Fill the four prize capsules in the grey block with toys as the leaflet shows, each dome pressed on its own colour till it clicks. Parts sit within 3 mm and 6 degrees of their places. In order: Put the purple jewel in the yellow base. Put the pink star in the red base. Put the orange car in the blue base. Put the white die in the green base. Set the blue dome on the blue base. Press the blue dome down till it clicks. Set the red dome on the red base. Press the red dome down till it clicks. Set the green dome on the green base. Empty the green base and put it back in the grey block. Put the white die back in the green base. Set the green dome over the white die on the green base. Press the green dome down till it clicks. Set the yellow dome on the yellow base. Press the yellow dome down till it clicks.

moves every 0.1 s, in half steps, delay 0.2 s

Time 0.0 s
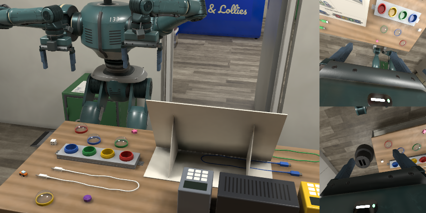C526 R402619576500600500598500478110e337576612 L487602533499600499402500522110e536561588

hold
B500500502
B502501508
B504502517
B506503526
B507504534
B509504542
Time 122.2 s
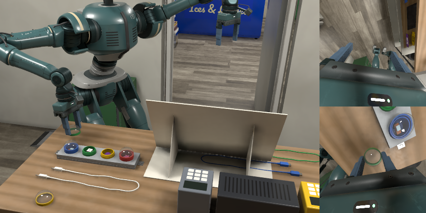C526 R420670537513599493453500412050e346592566 L578602622500600499427499431110e560561693

R501520502
R500518500
R499516498
hold
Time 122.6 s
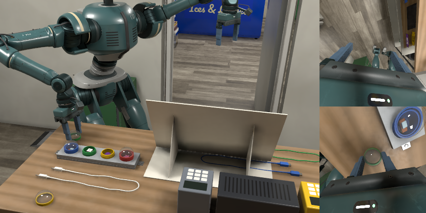C526 R420675538513599493453500412050e347593564 L578602621500600499427499431110e560561693

R500502500500500500515
hold
R500500500
hold
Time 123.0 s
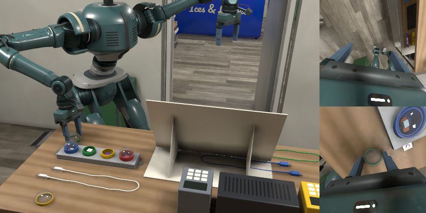C526 R420677538513599493453500412060e347593564 L578602621500600499427499431110e560561693

R500498500
R500480500
R500462500
R500458500
R500464500e492502510
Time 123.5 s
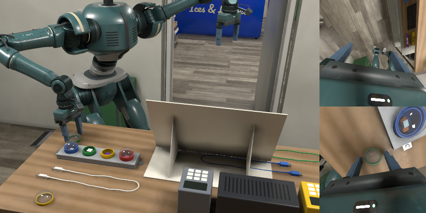C526 R420675538513599493453500412065e347593564 L578602621500600499427499431110e560561693

R500478500e492504506
hold
hold
hold
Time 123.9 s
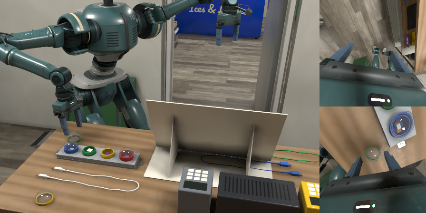C526 R420668538513599493453500412065e345593567 L578602622500600499427499431110e560561693

R502480499500500500460
R506458491
R527452461503500505500
R551460428507500510500
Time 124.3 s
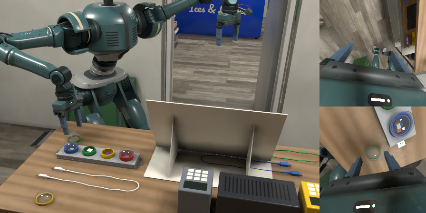C526 R420666538513599493453500412064e345592567 L578602621500600499427500431110e560561693

R567478405510500515500
R569494401508500516500e609514411
R561510414506500513500
R547518430503500508500
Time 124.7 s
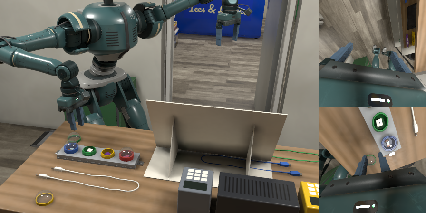C526 R429658524507600497453501412028e356595555 L578602621500600499427500431110e560561693

R531526456
R515526476
R503518491
hold
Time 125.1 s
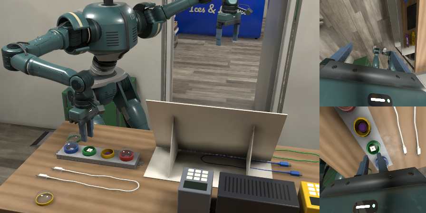C526 R440661510500600501453501412025e374597544 L578602621500600499427500431110e560561693

hold
hold
R500500500
hold
hold
